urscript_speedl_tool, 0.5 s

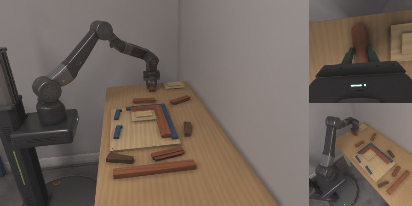R -42 635 1632, -4 94 34, 99 0 12, 44. Base. Camera 655, -1 43 91, 100 3 0

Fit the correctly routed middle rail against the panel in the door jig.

speedl(in_tool([-0.004, -0.010, -0.127, -0.05, -0.01, 0.15]), a=5)
rq_move(184)
set_base([0.000, 0.000, 0.000])
